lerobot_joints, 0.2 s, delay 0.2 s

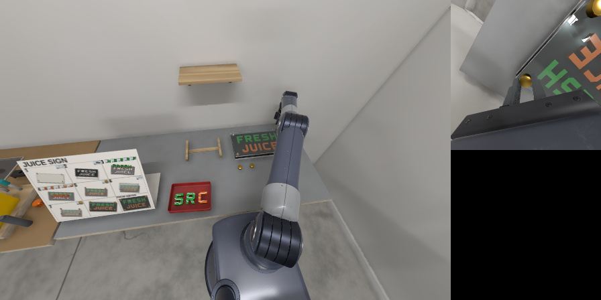R joints 26 82 17 0 81 -83, 677 -298 58, 0 -1 -100, -84 54 0, 24. Torso joints 590. Base. Head -8 52. Camera 17 142 749, 61 -8 -79, -14 -99 0
{"j1.pos": 25.7, "j2.pos": 81.9, "j3.pos": 17.4, "j4.pos": -0.3, "j5.pos": 80.5, "j6.pos": -83.0, "grip.pos": 22, "t1.pos": 590.2, "forward.pos": 0.0, "left.pos": 0.0, "turn_left.pos": 0.0, "pan.pos": -8.0, "tilt.pos": 52.1}

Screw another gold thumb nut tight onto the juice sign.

{"j1.pos": 25.8, "j2.pos": 81.5, "j3.pos": 18.3, "j4.pos": -0.2, "j5.pos": 79.9, "j6.pos": -31.4, "grip.pos": 13, "t1.pos": 590.2, "forward.pos": 0.0, "left.pos": -0.1, "turn_left.pos": 0.0, "pan.pos": -7.9, "tilt.pos": 52.1}
